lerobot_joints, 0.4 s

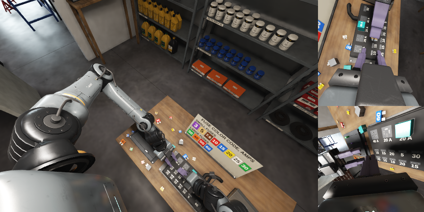R joints 66 34 -116 106 -21 -3 -38, 309 17 124, -12 66 -74, 5 -74 -67, 4. L joints 43 56 -98 116 -16 -12 40, 299 82 115, 13 -68 -72, -98 -19 0, 31. Torso joints 738. Base. Camera 196 55 894, 26 40 -88, 84 -55 0
{"right_j1.pos": 66.0, "right_j2.pos": 33.7, "right_j3.pos": -116.2, "right_j4.pos": 106.1, "right_j5.pos": -21.1, "right_j6.pos": -2.9, "right_j7.pos": -37.6, "right_grip.pos": 4, "left_j1.pos": 43.5, "left_j2.pos": 56.3, "left_j3.pos": -98.5, "left_j4.pos": 115.6, "left_j5.pos": -15.9, "left_j6.pos": -11.7, "left_j7.pos": 40.3, "left_grip.pos": 33, "t1.pos": 738.4, "forward.pos": 0.0, "left.pos": 0.0, "turn_left.pos": 0.0}

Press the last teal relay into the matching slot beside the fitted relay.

{"right_j1.pos": 67.8, "right_j2.pos": 34.0, "right_j3.pos": -113.2, "right_j4.pos": 111.3, "right_j5.pos": -38.7, "right_j6.pos": -16.7, "right_j7.pos": 3.4, "right_grip.pos": 0, "left_j1.pos": 50.7, "left_j2.pos": 52.6, "left_j3.pos": -97.6, "left_j4.pos": 114.9, "left_j5.pos": -34.8, "left_j6.pos": -22.5, "left_j7.pos": 54.2, "left_grip.pos": 33, "t1.pos": 738.6, "forward.pos": 0.2, "left.pos": 0.1, "turn_left.pos": 0.0}
